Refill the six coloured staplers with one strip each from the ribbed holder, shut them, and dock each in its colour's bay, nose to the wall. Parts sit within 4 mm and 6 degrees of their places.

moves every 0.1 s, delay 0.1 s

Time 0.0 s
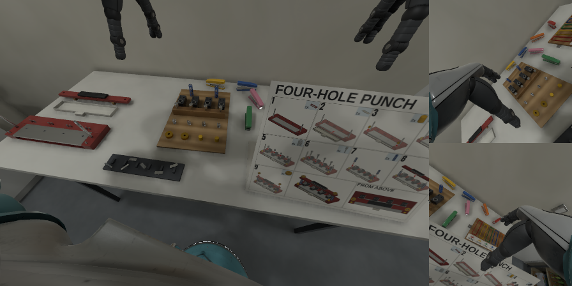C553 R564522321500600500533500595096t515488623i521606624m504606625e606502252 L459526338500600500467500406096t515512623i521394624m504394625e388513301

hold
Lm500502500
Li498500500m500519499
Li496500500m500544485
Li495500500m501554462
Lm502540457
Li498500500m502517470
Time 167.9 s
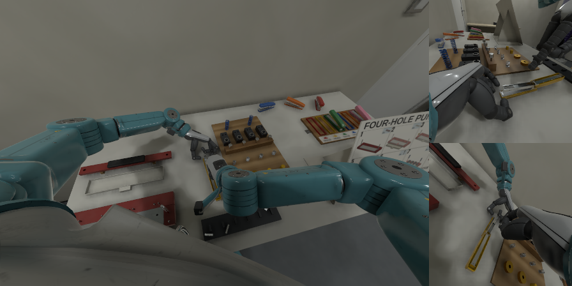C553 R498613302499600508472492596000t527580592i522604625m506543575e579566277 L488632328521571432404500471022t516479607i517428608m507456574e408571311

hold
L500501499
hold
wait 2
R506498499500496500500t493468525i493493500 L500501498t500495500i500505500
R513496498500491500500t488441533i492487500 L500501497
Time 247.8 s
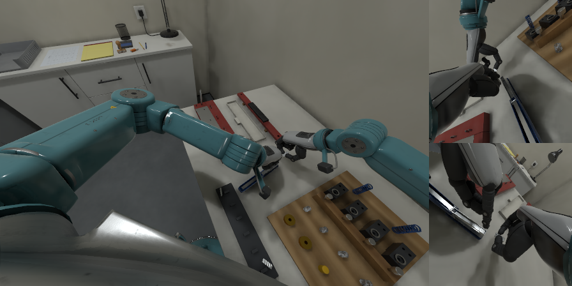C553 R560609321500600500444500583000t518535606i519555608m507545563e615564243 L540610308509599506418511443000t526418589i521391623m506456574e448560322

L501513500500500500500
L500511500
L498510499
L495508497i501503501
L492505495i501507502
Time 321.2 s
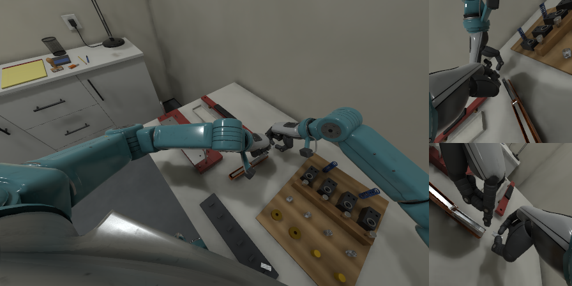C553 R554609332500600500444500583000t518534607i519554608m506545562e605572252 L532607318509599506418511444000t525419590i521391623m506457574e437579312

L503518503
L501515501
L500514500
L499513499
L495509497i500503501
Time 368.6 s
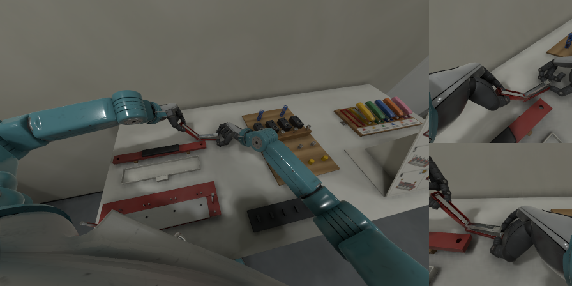C553 R499621349429570499499500600008t518531606i518563608m507545563e569590261 L465602348538593500500500400005t516468624i516441625m507455563e380556293

L487523500
L490523500
L494521500500499500500
L496518500
L498512500
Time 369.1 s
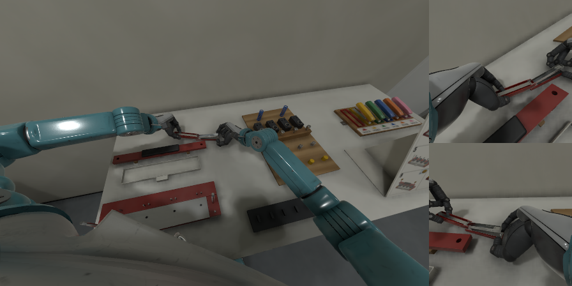C553 R499621349429570499499500600008t518531606i518563608m507545563e569590261 L460613348538593500501500400005t516468624i516441625m507455563e378557290

L499506500
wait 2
R501501500t500505498i500495498 Lt501491498i501509498
R501500500t501500500i500499500 L499501501t500499500i500501500
R501500500t500499500i500501500e503498501 L499500501t500501500i500499500
R502498500t499498500i500502500 L500498500t500501500i500499500
R508493500t499497500i500503500 L500489500t500502499i500498499
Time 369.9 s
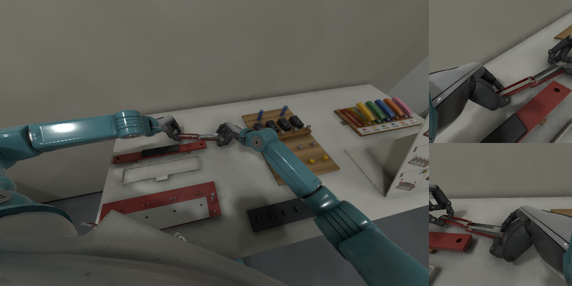C553 R499620348429571499499500600010t519530607i518564608m507545563e570589261 L460614348538593500501500400008t516470624i516440626m507455563e378557289

R516487498501500499500t499497500i500503500 L501478500500501500500t500502499i500498499
R526481492503497497500t500497500i500503500m500499504 L504473501502505501500t499508500i499490500m500501504
R533479485506494495500t499498500i499502500m500500506 L506475501504511502500t499507501
R534482479508491492500m500500506 L508485501505515503500m500500506
R533486474508489490500m500500506 L509495501506516503500m499500506
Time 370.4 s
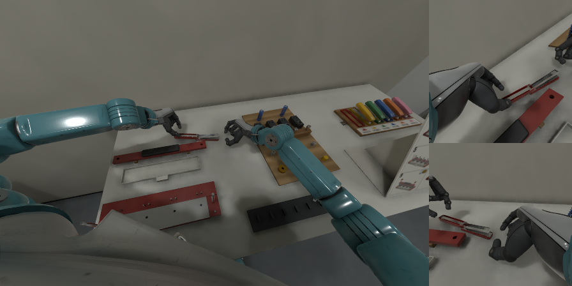C553 R512612344434575500493494600016t517526606i518568608m507544568e584587256 L461603348536593500490504401019t515477624i515430625m507456566e377552290

R532488473508488490500m500499505 L510501501506517503500m499500506
R532488473508487490500 L510502501506518503500m500501504
R532489472508487490500m500500502 L509502501506518503500m500500502
R532490472507487490500e533482480 L509502501505517503500m500500502
R532491473506487490500 L509501501505517503500
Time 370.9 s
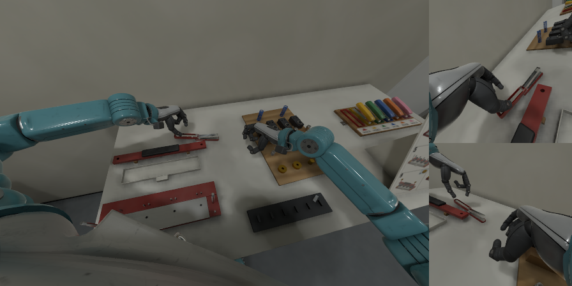C553 R530606329449586500470482593016t517525607i517568608m507543574e603581245 L466604349529596500458513410021t515478624i515429626m506457573e378553292

R532492473506486490500 L509501501505518503500
R532495473506486490500 L509502500505518503500e505500507
R532497473505486490500 L509502501505518503500e506499509
R532498473504486490500 L509502501504518503500
R532499473504485490500 L510502501504518503500
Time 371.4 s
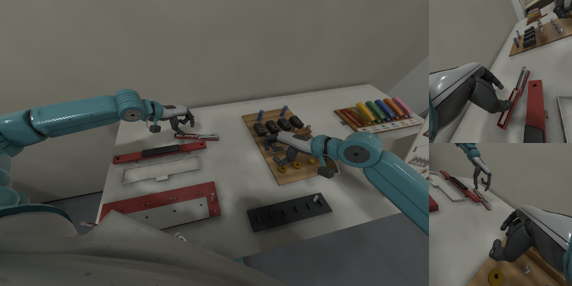C553 R548603314467594500444480580016t517525607i517568608m507544574e616571233 L471605349524597500431517430021t515478624i515429626m506457574e381554296

R532501473504485490500 L510501501504518504500
R532503472503485490500 L509501501504518504500
R532504473502485490500 L509502501503519503500
R532504473501486490500 L509502501503519503500
R531504473501486490500 L509502501503518503500
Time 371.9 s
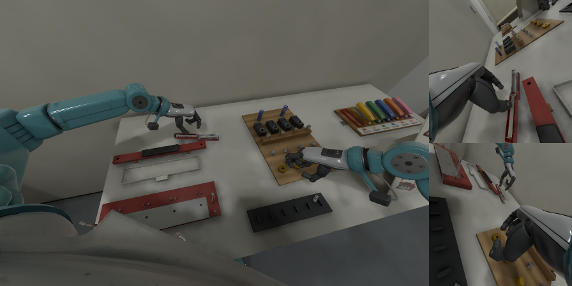C553 R566604299485599500421488561016t517525607i517568608m507544574e623563221 L476606350518598499410516459021t515478624i515429626m506457574e387557302

R530504474501486490500 L509501501503518503500
R525504479500488492500 L510502501503519503500
R519503485499491494500 L509501501503518503500
R510502492 L507501500502514503500
R503500497500499499500 L505501500501510502500
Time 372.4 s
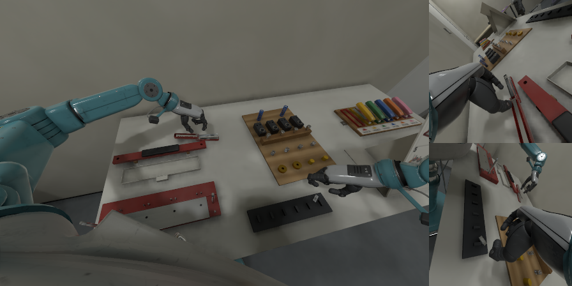C553 R580606288500600500410500543016t517525607i517568608m507544574e625557213 L481606350512599499401512492021t515478624i515429626m506457574e396560307

L503501500500506501500
hold
hold
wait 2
Lt500493501i503492501
Lt502484497i503490501
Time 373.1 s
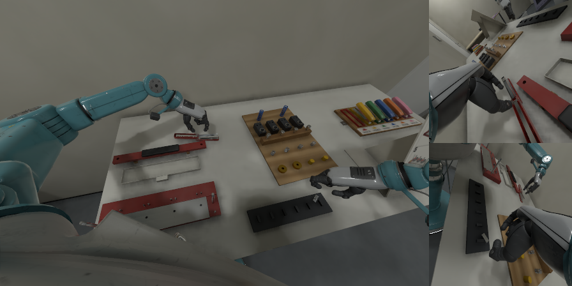C553 R580606288500600500410500543016t517525607i517568608m507544574e625557213 L482607350510599499401510499020t515477625i516427626m506457574e397560309

Lt502481495i503490501
Lt503482494i503490500
Lt503483493i502490500
Lt503483491i501490499
Lt503484490i501492499
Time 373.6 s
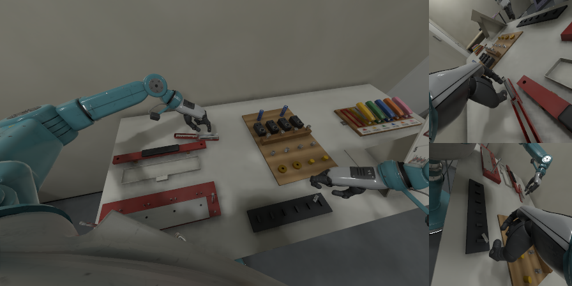C553 R580606288500600500410500543016t517525607i517568608m507544574e625557213 L482607350510599499401510499000t519448616i520410626m506456574e397560309

Lt504485489i501494499
Lt503486488
Lt503489490i500497500
Lt502490491
Lt502490490i500498500
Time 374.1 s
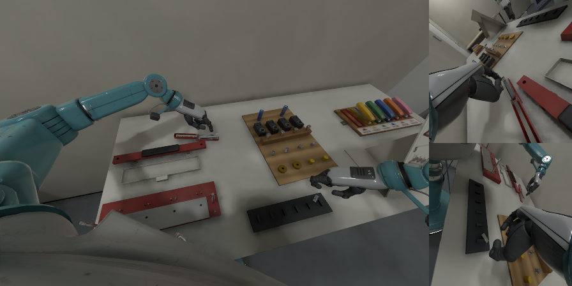C553 R580606288500600500410500543016t517525607i517568608m507544574e625557213 L482607350510599499401510499000t524428600i521402626m506456574e397560309

R500500500500499500500t500503500i500497500 Lt502490491i500497500
R500500500500495500500t500502499i500498499 Lt502492492
R499500500500491500500t501505499i501495498m500500498 Li500496499
R498500500500487500500t500501500i500499500m499500500 Li500495499
R498500499500483500500t500502499i500497499m500500499
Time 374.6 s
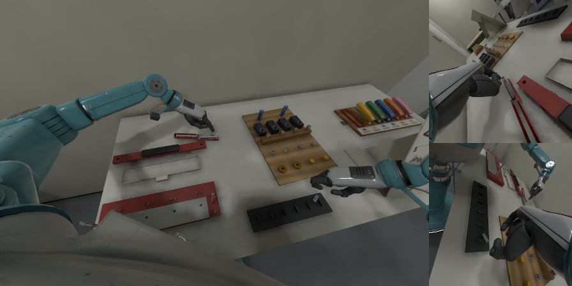C553 R580606288500600500405500531010t517529606i518565607m506544573e625559216 L482607350510599499401510499000t526419591i521396624m506456574e397560309

R498500499500481500500t500499501i500500501m500500501
R498500500499481500500t500501500i500498500 Li500498499
R498500500499481500500t500500501i500501501
R497500499500481500500e496502517 Lt500499498
R497499499500481500500i500501500 Li500501501
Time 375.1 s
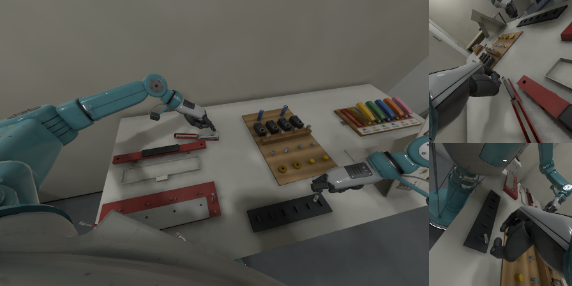C553 R578606287499600500400499496009t517530607i518565608m506544574e622562225 L482607350510599499401510499000t527418590i521392623m506456574e397560309

R498499500500481499500 Li500502501
R498500500500481499500 Lt500499499i500501501
R498500500500481500500 Lt500499498i500499500
R498500499499481500500 L500500500
R497500499499482500500 Lt500499498
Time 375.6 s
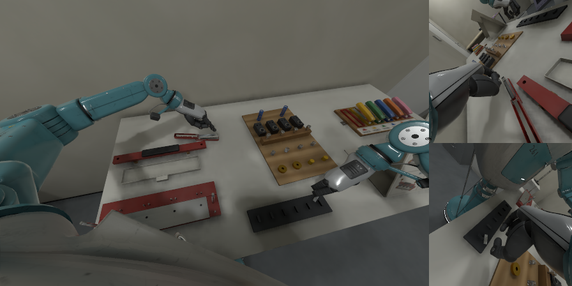C553 R577606287500600500408500460010t517529607i518565608m506544574e619564234 L482607350510599499401510499000t527418590i521390623m506456574e397560309

R497500499500481500500 Lt500499498
R498500500500481500500
R498500500500481500500e497492515 Lt500499498
R498499500500481499500e499485515
R498499499500482499500e499483515 Lt500499498
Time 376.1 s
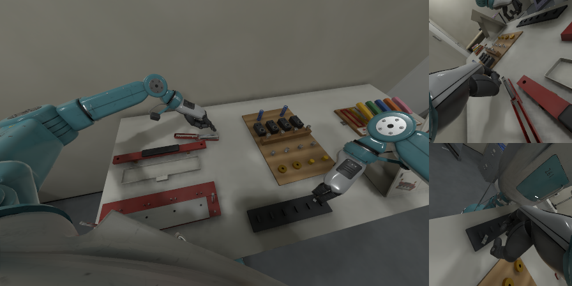C553 R576606287500600500428500431010t517529607i518565608m506544574e617561242 L482607350510599499401510499000t527418589i521390623m506456574e397560309

R497500499500481500500e498485515
R498500500500481500500e498484515
R498500500500481500500e497483515 Lt500499498
R497499499500481500500e497482514
R498499499500482500500e496483513
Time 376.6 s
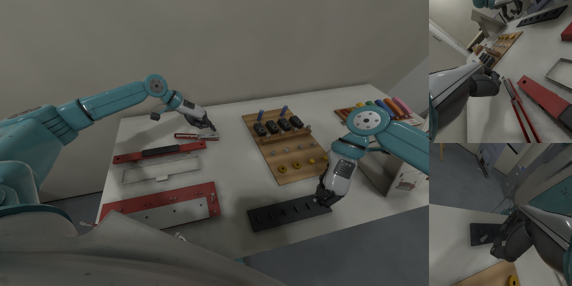C553 R575606287500600500457500410010t517529607i518565608m506544574e616552250 L482607350510599499401510499000t527418589i521390623m506456574e398560309

R498500500499486500500
R499500500499490500500e497492508
R500500499500494500500
Re500493502
hold
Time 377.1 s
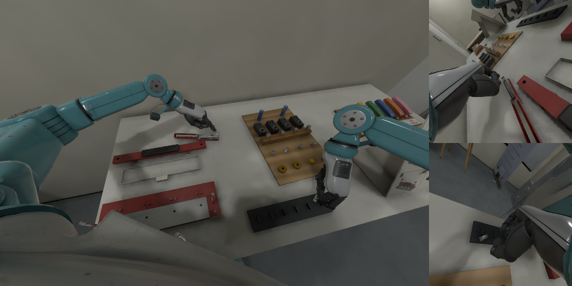C553 R574606286500600500473500404010t517529607i518565608m506544574e614548254 L482607350510599499401510499000t527418589i521390623m506456574e397560309

hold
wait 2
L500500500
hold
R500502500
R501511500
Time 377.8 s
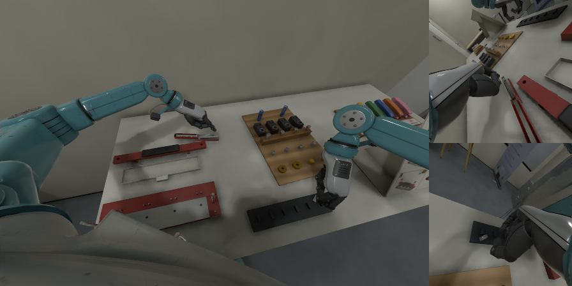C553 R574606286500600500473500404010t517529607i518565608m506544574e614547254 L482607350510599499401510499000t527418589i521390623m506456574e398561309

R502521499
R502525499
R502525499
R502520499
R501513500
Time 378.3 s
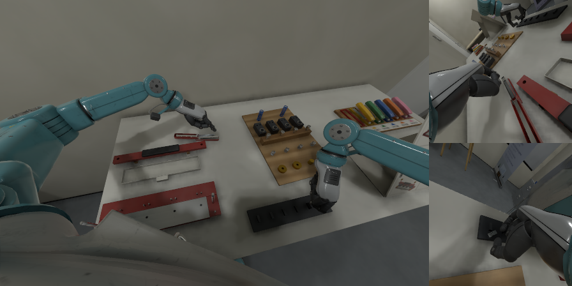C553 R575618286500600499472499404010t517529607i518565608m506544574e613553254 L482607350510599499401510499000t527418589i521390623m506456574e398561309

R501506501
R502502502
R503501503
R503500504
R503500504
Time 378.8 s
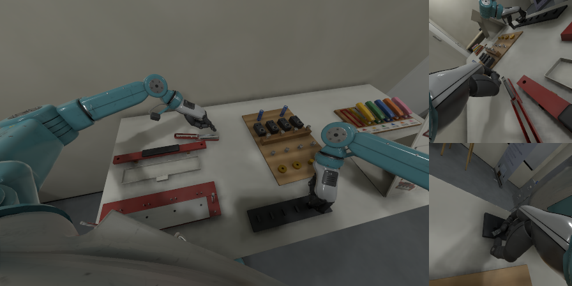C553 R577619287500600500472500404010t517529607i518565607m506544574e613554254 L482607350510599499401510499000t527418589i521390623m506456574e398561309

R503500503
R503500503
R503499503i500499501
R502491502e502492500
R501483500500502500500i500499500
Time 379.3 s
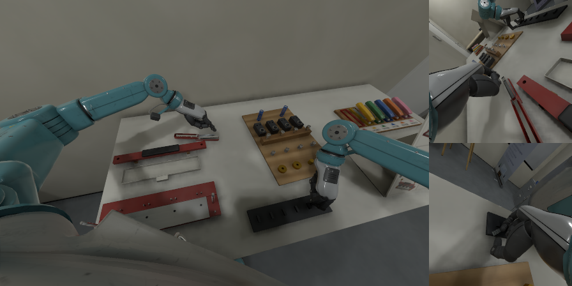C553 R578618289500600500472500404010t517529607i518564608m506544574e613552255 L482607350510599499401510499000t527418589i521390623m506456574e398561309

R501485500500509500500
R501492500500515500500
R502497500500518500500
R501498500500519500500
R501498500500519500500i500501500
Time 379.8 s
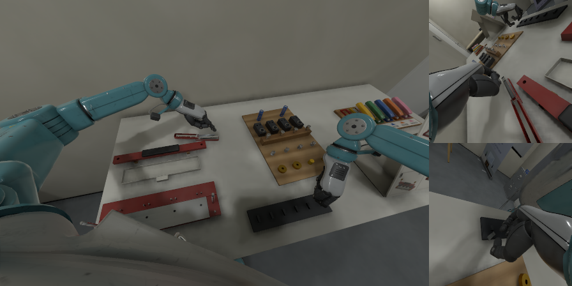C553 R579613289500600500448500414009t517529607i518564608m506544574e616551250 L482607350510599499401510499000t527418589i521390623m506456574e398561309

R501498500500519500500
R502497500500519500500
R501497500501519501500e508496487
R501498500501519501500
R501497501500519500500
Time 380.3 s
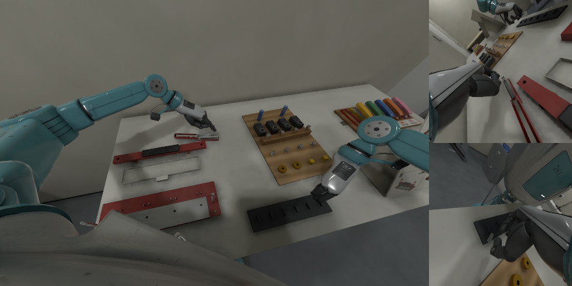C553 R579612289500600500421500438010t517529607i518565608m506544574e620550243 L482607350510599499401510499000t527418589i521390623m506456574e398561309

R501497500500519500500
R501498500500518500500
R502498500500518500500
R502498500500519500500
R501497500500519501500
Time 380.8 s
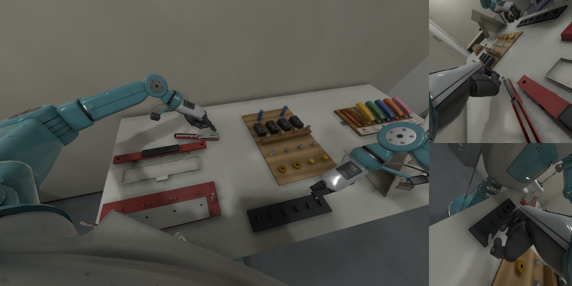C553 R580611289501600500405500469010t517529607i518565608m506544574e624549235 L482607350510599499401510499000t527418589i521390623m506456574e398561309

R501497500500519501500
R501498500500519500500e506494484
R502498500500519500500
R502497501501519500500
R501497500501519500500
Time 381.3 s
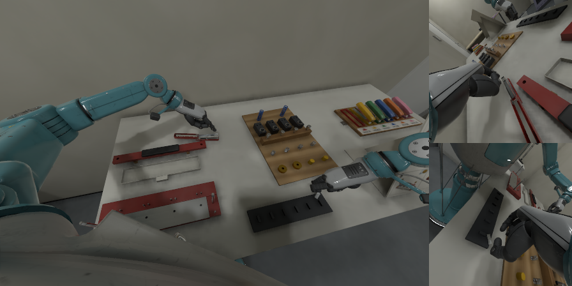C553 R581609289500600500400500505010t517529607i518565608m506544574e626547226 L482607350510599499401510499000t527418589i521390623m506456574e397560308

R501497500500519500500
R501497500500519500500
R501498500500518501500
R501498500500518501500
R502498500500519500500
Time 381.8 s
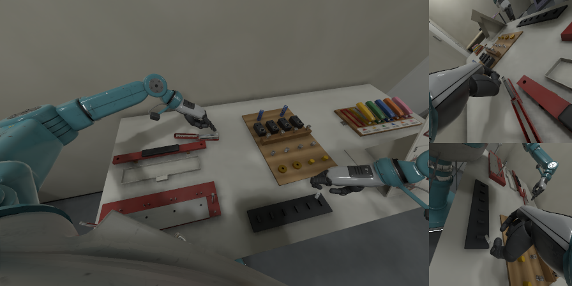C553 R581607289500600500408500539010t517529607i518565608m506544574e628545217 L482607350510599499401510499000t527418589i521390623m506456574e397560309

R501497500500519500500
R501497500500519500500
R501498500500518500500
R501499500501515500500
R501499500501511500500
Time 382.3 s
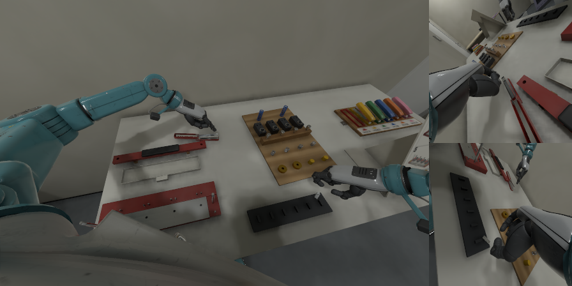C553 R582606289500600500426500567010t517529607i518565608m506544574e628543210 L482607350510599499401510499000t527418589i521390623m506456574e397560309

R500499500500506500500
hold
hold
R500499500500500500500
hold
hold
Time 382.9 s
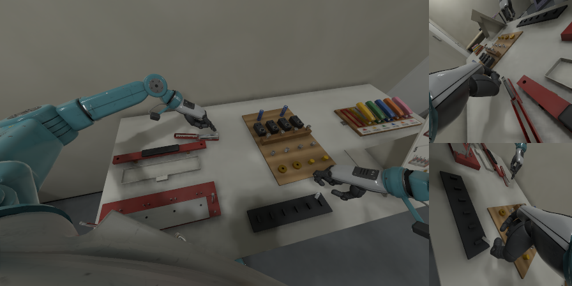C553 R582606289500600500430500571010t517529607i518565608m506544574e628543209 L482607350510599499401510499000t527418589i521390623m506456574e397560309

hold
R500509500500501500500
R499519499500502500500
R498525499500502500500e499505505
R499525498e499504505
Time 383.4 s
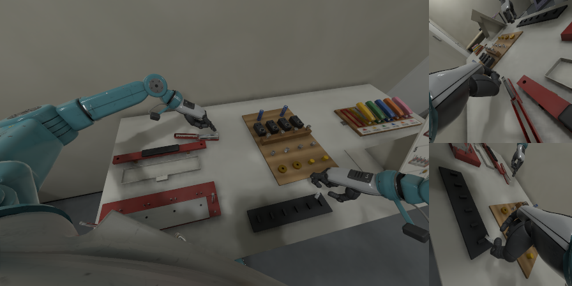C553 R581613289500600500432500573010t517529607i518565608m506544574e628544211 L482607350510599499401510499000t527418589i521390623m506456574e397560309

R500520499500501500500
R500514500
R500507500
hold
hold
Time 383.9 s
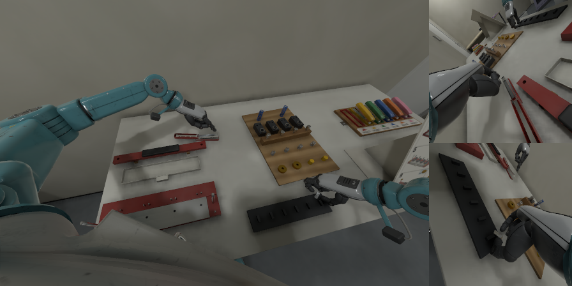C553 R581619289500600500432500574010t517529607i518565608m506544574e628546212 L482607350510599499401510499000t527418589i521390623m506456574e398561309

Rt500503500i500497500
Rt500505500i500495500
Ri500495500
R500500500i501495500
Ri501495500
Rt501501500i501495500
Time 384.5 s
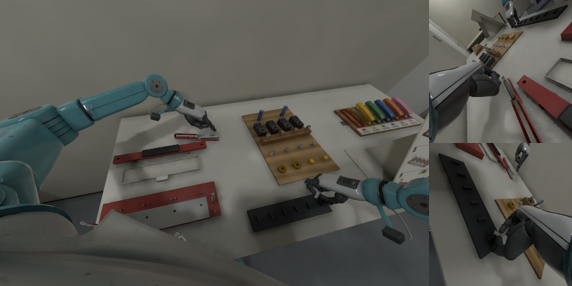C553 R581619289500600500432500574001t517534607i518558608m506544574e628546212 L482607350510599499401510499000t527418589i521390623m506456574e398561309

Rt501502499i500500499
Rt500503499
Rt500499499i500497498
Rt500501498i501494498m500500497
R500499500t500501499
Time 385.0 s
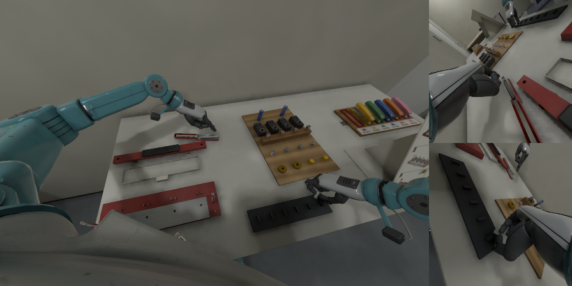C553 R581619289500600500432500574000t518535606i519556607m506544573e628546212 L482607350510599499401510499000t527418589i521390623m506456574e398561309

R500493500m500500497
R499486501t500504499m500500497
R495477505500502500500i500496499m500500497
R488471510500504500500m500500497
R476475519500507500500t501505498m500500497
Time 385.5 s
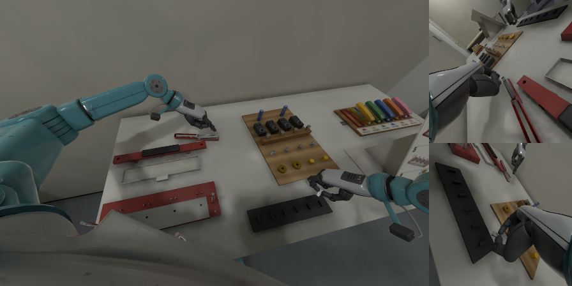C553 R579610291500600500434500575000t517535606i519555608m506544568e628544212 L482607350510599499401510499000t527418589i521390623m506456574e398561309

R467483527500509500500i501496498m500500497
R463487531500510500500m500500497
R462488532500511500500e490505548
R461488532501512500500m500501498
R461490532501512500500
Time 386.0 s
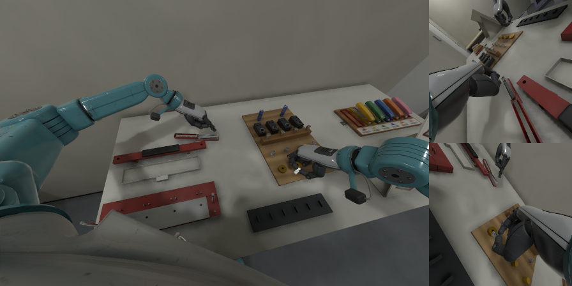C553 R559602307500600500450500587000t518535607i519555608m507544564e624547236 L482607350510599499401510499000t527418589i521390623m506456574e398561309

R461493531500511500500
R461496532500511500500
R461499532501512500500
R461502532501512500500e464506543
R461505531501511500500
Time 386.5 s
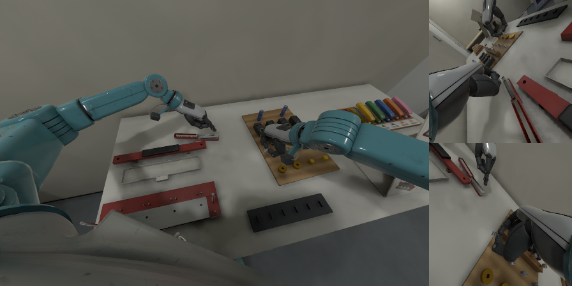C553 R538601324500600500470500595000t518535607i519555608m507545563e607552261 L482607350510599499401510499000t527418589i521390623m506456574e398561309

R462508531501511500500
R462511531500511500500
R462512531500511500500
R463513531501511500500e451506524
R465513530501510500500e451504520
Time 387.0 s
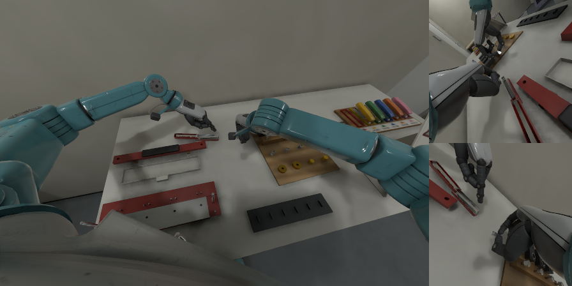C553 R518606341500600499490501600000t518535607i519555608m507545563e582556278 L482607350510599499401510499000t527418589i521390623m506456574e398561309

R472510524501508500500e459503514
R480508516501506500500
R490505509
R496502504501501500500
hold
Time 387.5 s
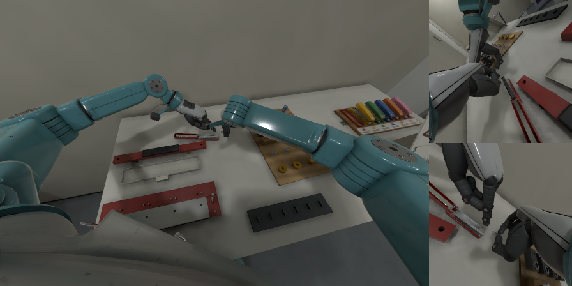C553 R508609349500600500500500600000t518535607i519555608m507545563e568557282 L482607350510599499401510499000t527418589i521390623m506456574e398561309

R500501500
hold
hold
hold
L503508499501501500500t500498498
L506515499
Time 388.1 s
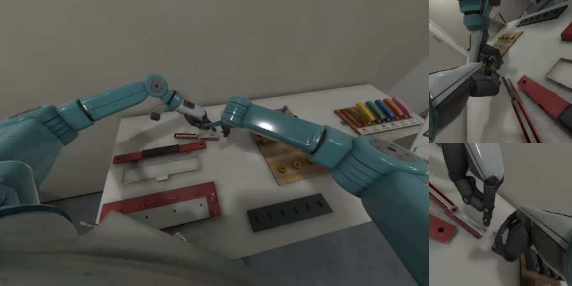C553 R508609349500600500500500600000t518535607i519555608m507545563e568557282 L482607350510599499401510499000t527418589i521390623m506456574e398561309

L505517499
L502514500501500500500
L500513500
L498512500i500502501
L494508500i500504501
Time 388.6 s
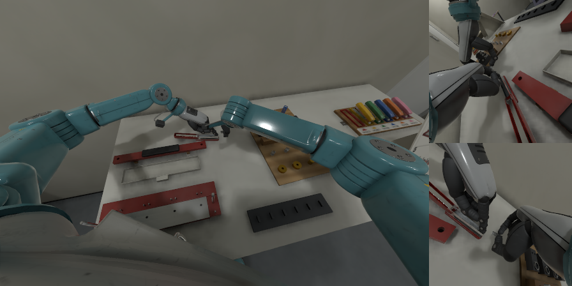C553 R508609349500600501500499600000t518535607i519555608m507545563e568557282 L483615350511599501401511500000t527417589i521389622m506456574e399564308

L490504500i500507503
L487502500i500510504
L486502500i500509504
L486503500i500512504
L486503500i500511504
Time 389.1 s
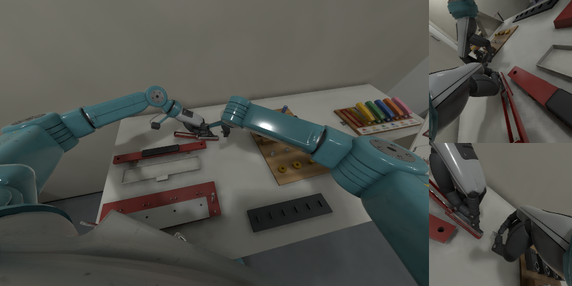C553 R508609349500600501500499600000t518535607i519555608m507545563e568557282 L478616350512599501401512500000t527418590i522391623m506456574e395564306

L486504500i500509503
L487505500
L492505500i500506502
Li500505502
Li499503501
